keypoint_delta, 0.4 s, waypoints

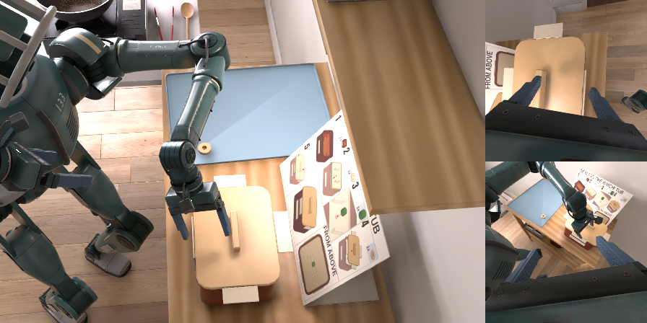R -295 893 587, 63 67 39, 71 -30 -63, 110. L -38 1158 596, 29 86 -41, -94 34 6, 92. Base. Camera 1340, 3 82 56, 100 -4 0

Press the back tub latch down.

R500500500 L594482505445472468455548524 B500500500
